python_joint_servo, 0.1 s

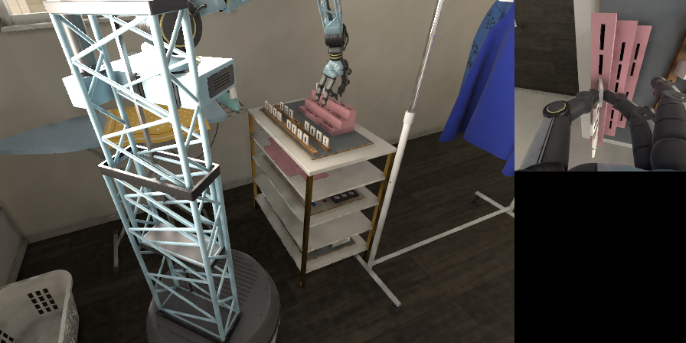R joints 31 67 19 74 -34 34 -134, 861 -297 169, 15 -9 -98, -72 67 -17, 2, tips 0 -13 176, 30 95 177, 0 12 178, -30 95 177. Torso joints 756. Base. Camera -605 -570 709, 73 37 -57, 42 -90 -4
arm.servo_j([0.534, 1.170, 0.326, 1.293, -0.594, 0.595, -2.347])
arm.gripper.move(0.002)
arm.move_thumb(0.000, -0.013, 0.176)
arm.move_index(0.030, 0.095, 0.177)
arm.move_middle(0.000, 0.012, 0.178)
arm.move_ring(-0.030, 0.095, 0.177)
torso.move(0.756)
base.move(0.000, 0.000, 0.000)

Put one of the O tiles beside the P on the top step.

arm.servo_j([0.532, 1.171, 0.323, 1.295, -0.593, 0.595, -2.342])
arm.gripper.move(0.003)
arm.move_index(0.030, 0.096, 0.176)
arm.move_middle(0.000, 0.013, 0.178)
